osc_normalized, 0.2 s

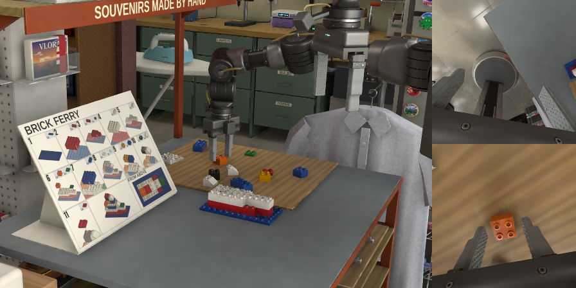R 405 -762 36, 0 0 -100, -91 -41 0, 51. L 458 5 397, 0 0 -100, 0 -100 0, 110. Base. Camera 992 965 639, -30 -91 -30, -95 30 3

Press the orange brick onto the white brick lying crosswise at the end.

[0.005, -0.001, -0.031, 0.000, 0.000, 0.000, 0.07, 0.000, 0.000, 0.000, 0.000, 0.000, 0.000, -1.00, 0.000, 0.000, 0.000]
